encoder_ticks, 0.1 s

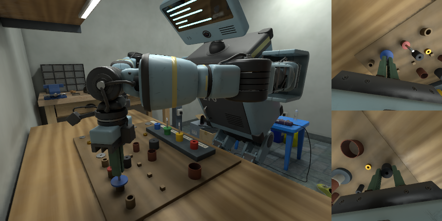R joints 142 43 -119 104 -79 73 83, 518 -239 50, 1 -2 -100, -46 -89 1, 30. L joints 123 15 -91 48 92 -91 -11, 675 159 68, 0 0 -100, -71 -70 0, 5. Torso joints 351. Base. Camera 780 526 308, -55 -80 -25, -82 57 -3
3664,2540,694,3230,1149,2883,2989,30,3445,2213,1012,2599,3093,1017,1919,5,351,0,0,2048

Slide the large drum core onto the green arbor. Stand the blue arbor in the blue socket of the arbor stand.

3703,2524,707,3254,1183,2908,3020,24,3446,2214,1012,2600,3093,1017,1920,0,351,0,0,2048
